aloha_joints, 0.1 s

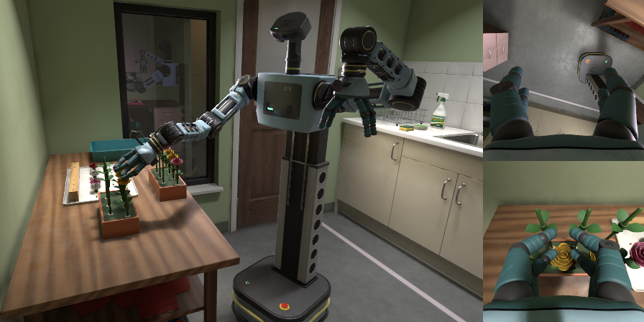R joints 50 6 -36 58 -13 -61 145, 747 -190 197, 78 -29 -56, -35 -94 0, 17, tips 19 -17 131, 19 17 131, -19 18 131, -19 -18 131. L joints 126 79 -99 94 -81 116 -73, 406 451 417, 0 0 -100, 0 -100 0, 112, tips 19 66 131, 19 -66 131, -19 -66 131, -19 66 131. Torso joints 752. Base. Camera 1239 859 578, -69 -66 -29, -70 71 3
[2.202, 1.383, -1.730, 1.647, -1.412, 2.022, -1.280, 1.00, 0.019, 0.066, 0.131, 0.019, -0.066, 0.131, -0.019, -0.066, 0.131, -0.019, 0.066, 0.131, 0.869, 0.107, -0.622, 1.008, -0.220, -1.064, 2.526, 0.16, 0.019, -0.017, 0.131, 0.019, 0.017, 0.131, -0.019, 0.018, 0.131, -0.019, -0.018, 0.131, 0.752, 0.000, 0.000, 0.000]

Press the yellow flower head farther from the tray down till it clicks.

[2.204, 1.386, -1.728, 1.650, -1.411, 2.024, -1.279, 1.00, 0.019, 0.066, 0.131, 0.019, -0.066, 0.131, -0.019, -0.066, 0.131, -0.019, 0.066, 0.131, 0.869, 0.111, -0.616, 1.031, -0.213, -1.083, 2.516, 0.16, 0.019, -0.017, 0.131, 0.019, 0.017, 0.131, -0.019, 0.017, 0.131, -0.019, -0.016, 0.131, 0.751, 0.000, 0.000, 0.000]
